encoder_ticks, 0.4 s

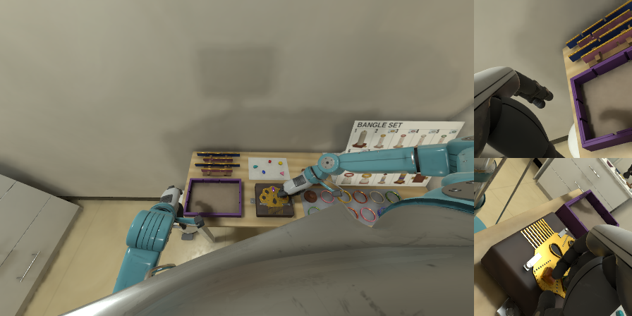R joints 34 73 -83 102 115 -28 -88, 264 -308 846, 1 1 -100, 16 99 1, 8, tips 17 29 107, 18 62 105, 6 43 74. L joints -7 9 -36 132 -20 -88 32, 318 98 950, 0 0 -100, -100 0 0, 96, tips 15 12 123, 21 -106 124, 4 -106 125. Torso joints 436. Base. Camera 98 -23 1483, 54 -19 -82, -33 -94 0
2432,2883,1107,3203,3351,1727,1051,8,17,29,107,18,62,105,6,43,74,1970,2146,1639,3545,1820,1046,2416,96,15,12,123,21,-106,124,4,-106,125,436,0,0,2048

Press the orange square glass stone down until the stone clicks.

2504,2874,1109,3210,3296,1664,1112,13,17,29,107,16,69,112,6,44,74,1970,2146,1639,3545,1820,1046,2416,96,15,12,123,21,-106,124,4,-106,125,437,0,0,2048
